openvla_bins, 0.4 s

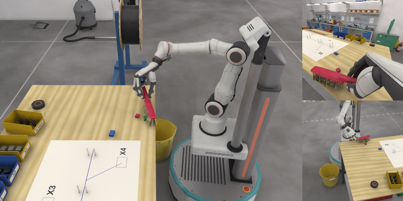R -31 -31 1544, 4 99 13, -98 7 -21, 16, tips 20 45 177, 34 83 179, 8 83 177, -14 60 79, -31 59 72. Camera 1774, 0 -80 -60

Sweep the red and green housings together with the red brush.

75 134 122 128 162 155 3 128 128 128 128 128 128 128 128 128 128 128 128 128 128 128
